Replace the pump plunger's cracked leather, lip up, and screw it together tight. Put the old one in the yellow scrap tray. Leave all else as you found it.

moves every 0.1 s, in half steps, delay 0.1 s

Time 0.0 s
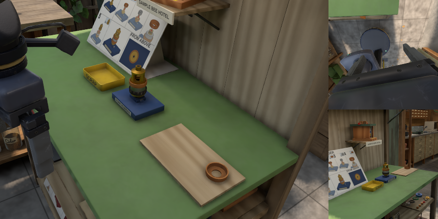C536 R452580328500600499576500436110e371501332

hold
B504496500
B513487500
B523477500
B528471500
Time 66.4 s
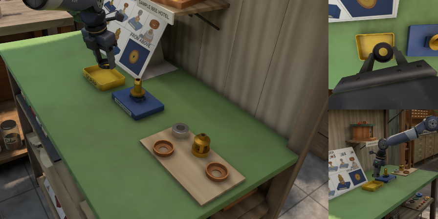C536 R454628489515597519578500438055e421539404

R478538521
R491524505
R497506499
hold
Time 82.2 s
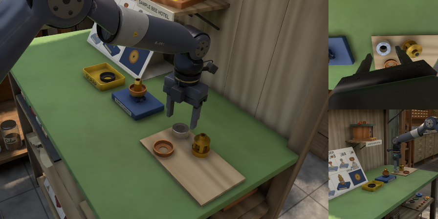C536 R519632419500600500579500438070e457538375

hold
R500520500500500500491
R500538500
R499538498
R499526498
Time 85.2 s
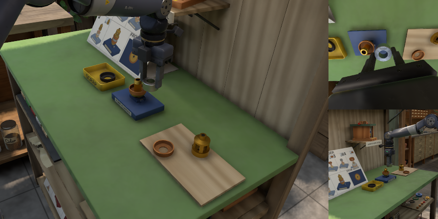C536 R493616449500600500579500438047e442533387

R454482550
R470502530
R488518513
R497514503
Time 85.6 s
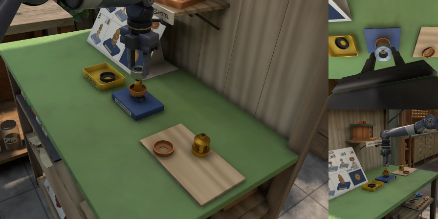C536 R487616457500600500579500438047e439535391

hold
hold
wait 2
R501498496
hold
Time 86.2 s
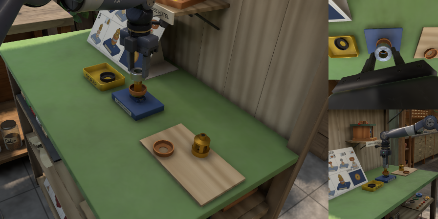C536 R487617457500600500579500438047e439535391

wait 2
R501500497
R501502497
R499508498
R499512496
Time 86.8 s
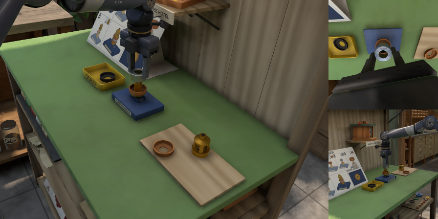C536 R487618457500600500579500438047e439536391

R499508498
hold
R499498498
hold
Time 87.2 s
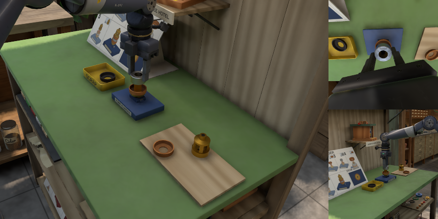C536 R487620457500600500579500438047e439536392

hold
R499506498
R499516496
R501522496
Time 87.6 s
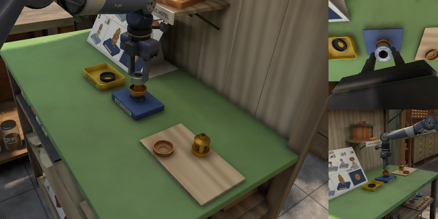C536 R487621457500600500579500438047e440537392

R501518497
R499518498
R499514498
R499508498
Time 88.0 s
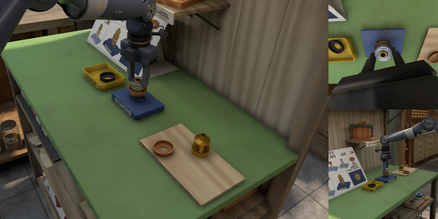C536 R487626457500600500579500438047e440538393

hold
hold
hold
R499504498
R499512498500500500514
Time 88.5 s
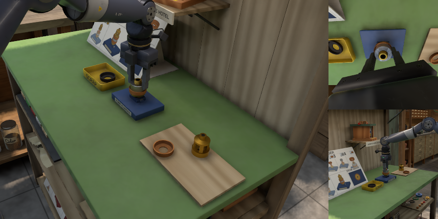C536 R487627457500600500579500438047e440539393

hold
hold
hold
hold
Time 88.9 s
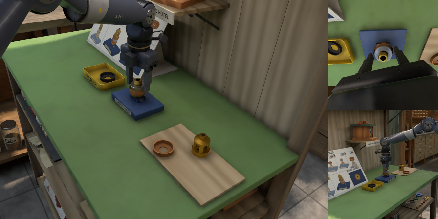C536 R487629457500600500579500438061e441539393

hold
R501474497
R501450496500500500503
R503440486
R509448471
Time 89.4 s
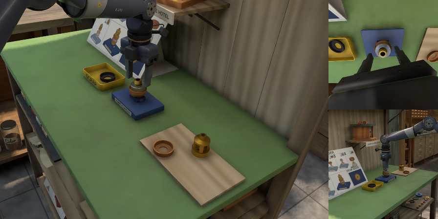C536 R487621456500600500579500438064e440536391

R519474446
R527502422500500500506
R533518408
R535520401
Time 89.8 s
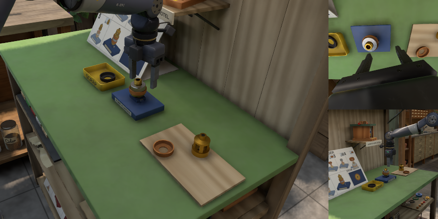C536 R492619443500600500579500438070e440531385

R536522400
R536522400500500500506
R534522399
R534522399
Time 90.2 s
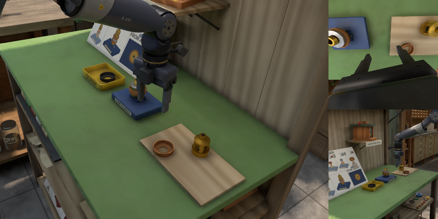C536 R501625419500600500579500438076e444525372

R534526405
R530528417
R518534443
R509536471
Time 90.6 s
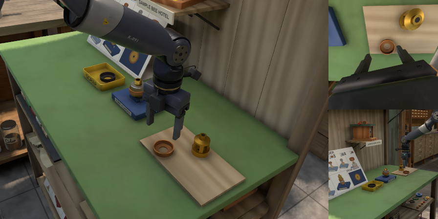C536 R507630403500600500579500438076e448524366

R503522490
R499508496
hold
hold
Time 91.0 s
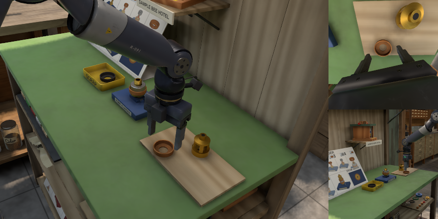C536 R508635401500600500579500438076e450525366

hold
hold
R498498501
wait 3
R499520498502500499493
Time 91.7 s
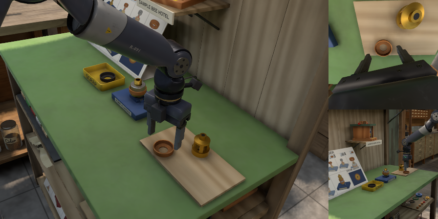C536 R507635401500600500579500438076e450525366

R499540498
R499540498500500500500
R500528500
R498514501
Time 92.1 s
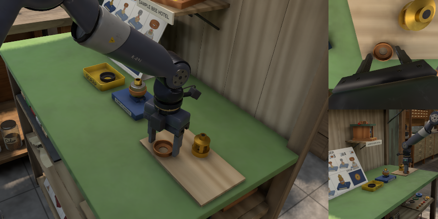C536 R508642401500600500579500438069e453529368

hold
hold
R499498498500500500460
R499498498500500500460
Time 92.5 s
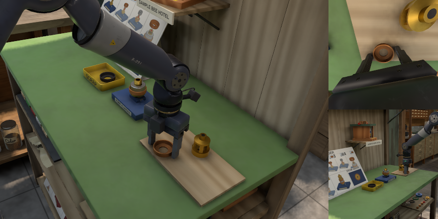C536 R507643401500600500579500438063e453529368

R499498498500500500460
R499498498500500500460
R499498498500500500490
R499500498500500500490
R497500499500500500490
hold
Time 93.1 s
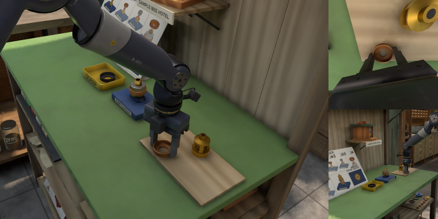C536 R507643401500600500579500438055e453529368

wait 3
R496474508
R492452520
R481444549
R470452577
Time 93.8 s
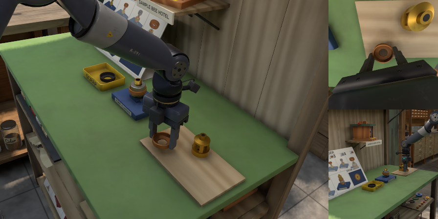C536 R505635406500600500579500438055e449526369

R462456596
R462458601
R462458601
R463460598
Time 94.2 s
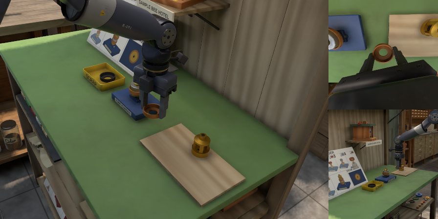C536 R497626428500600500579500438055e443527377

R463460598
R463460598
R466468589
R470480577
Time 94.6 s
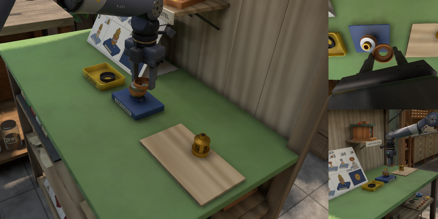C536 R490618447500600500579500438055e440531385

R480502550
R489520523
R498516505
hold
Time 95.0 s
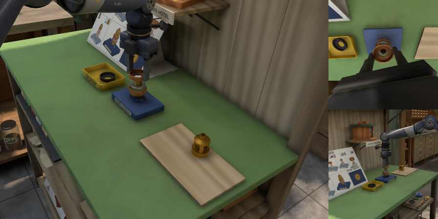C536 R487620457500600500579500438055e439536392

hold
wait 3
R501500496
hold
hold
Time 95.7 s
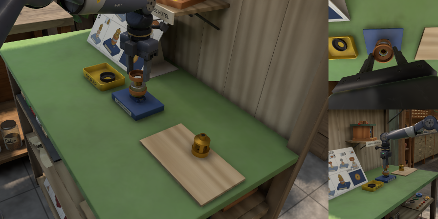C536 R487620457500600500579500438055e439536391

hold
R499500498
R499502498
R499510498
R499514498
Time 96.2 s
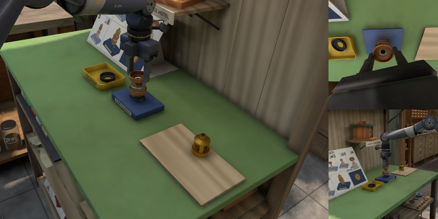C536 R487621457500600500579500438055e440537392

R499510498
hold
hold
hold
R499504498
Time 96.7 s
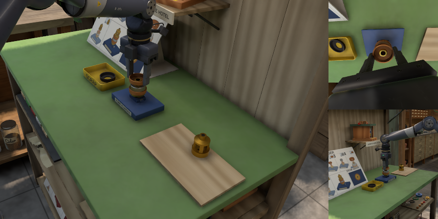C536 R487623457500600500579500438055e440537392

R499512498
R499514498
R499510498500500500514
hold
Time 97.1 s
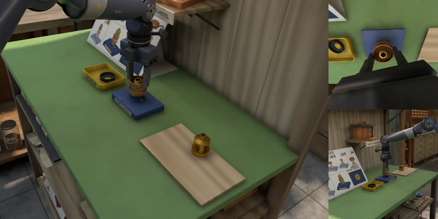C536 R487625457500600500579500438060e440538393

hold
hold
R501500497
hold
hold
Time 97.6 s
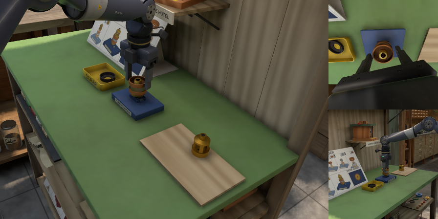C536 R487626457500600500579500438069e440538393

hold
R499472496
R504448492500496500500
R518446474500482500500
R536464453500466500500
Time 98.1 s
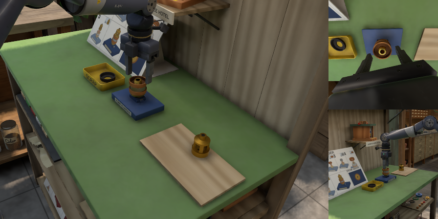C536 R488619456500600500581500441069e440536391

R554486432500450500500
R568500416500440500500
R572506411500434500500
R571504409500432500500
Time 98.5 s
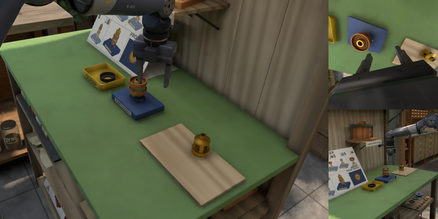C536 R502617438500600500598500483069e446532382

R571504409502434499500
R573506408501434497500
R572506411499432498500
R570508411499432498500
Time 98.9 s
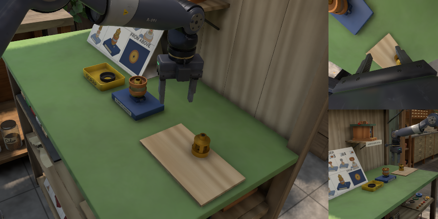C536 R518618419500600501595500533069e453532373

R568510412500434500500
R561512421500440500500
R542524445499460498500
R523534469499480498500
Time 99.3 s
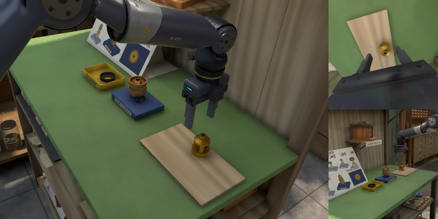C536 R531621403499600501575500567069e459535367

R507524489499492498500
hold
hold
hold
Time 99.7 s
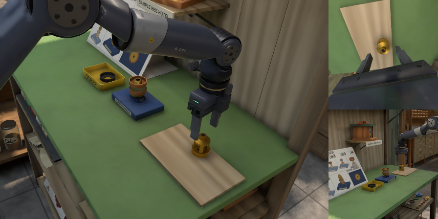C536 R533625401500600500571500571069e462537366

hold
hold
hold
R498498501
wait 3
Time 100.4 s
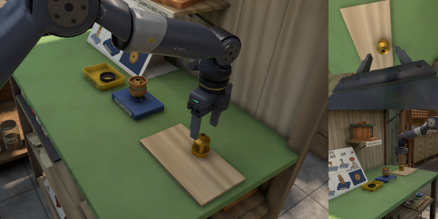C536 R532625402500600500571500571069e462537366

R497518497500500500494
R497538497500500500486
R499548498
R499546498
R499536498
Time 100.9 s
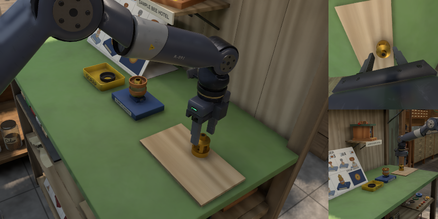C536 R532634401500600500571500571055e464540367

R497524497
R499510498
R499502498
hold
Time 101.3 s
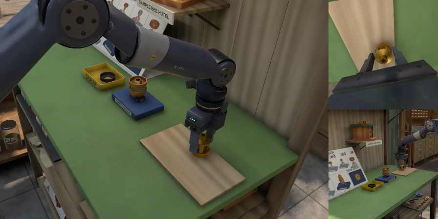C536 R533638401500600500571500571055e465542367

R497498499500500500460
R497498499500500500460
R497498499500500500460
R497498499500500500460
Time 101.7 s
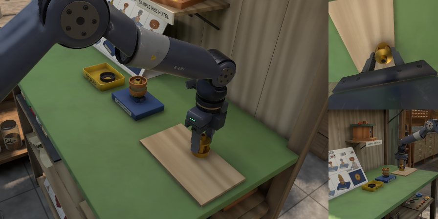C536 R533638401500600500571500571043e465542367

R497498499500500500490
R497498499500500500490
R497498499500500500490
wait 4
R493474505
R483452517500496500500
R464444543502490499500
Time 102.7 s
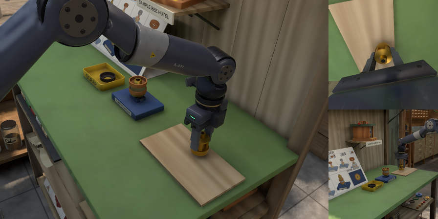C536 R532635402500600500570500571043e464541367

R446454564500482500500
R435458579500478500500
R432460584500480500500
R428462585500480500500
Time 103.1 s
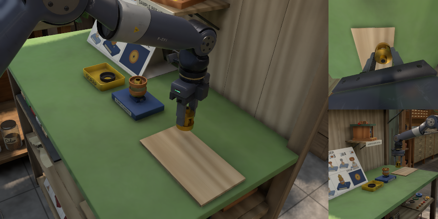C536 R518625419500600500559500581043e454534374

R430464582500478500500
R430464582500478500500
R430462584502480499500
R430462584503480501500
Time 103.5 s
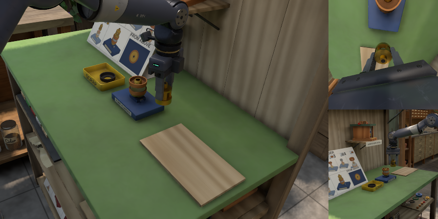C536 R503618438501600500545500589043e445532381

R431464580501478502500
R437472573500480500500
R446482564500482500500
R465504540
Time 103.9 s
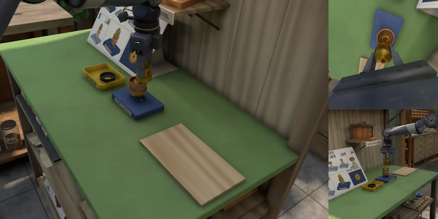C536 R489612454500600500531500595043e439533389

R483520519502496499500
R495516504
hold
hold
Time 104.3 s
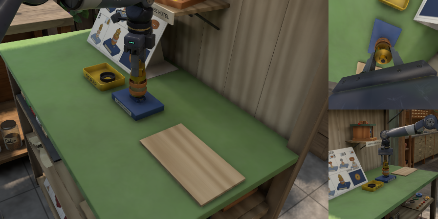C536 R487615457501600500529500596043e439535391

hold
hold
hold
R501496496
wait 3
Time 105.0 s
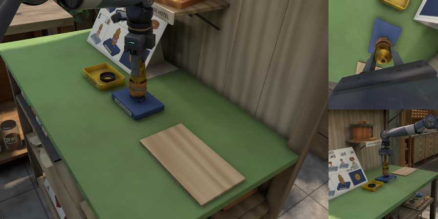C536 R487615457501600500530499596043e439535390

R501500497
R502502499
R500510500
R497514499
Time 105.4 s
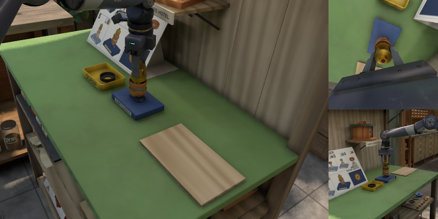C536 R487617457501600500530499596043e439535391

R499510496
R501502497500500500500
hold
hold
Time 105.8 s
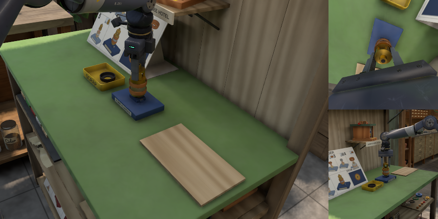C536 R487619457500600500530500596043e439536391

R501498497500510500500
R501500497500528500500
R501500497500562500500
R501500497500592500500
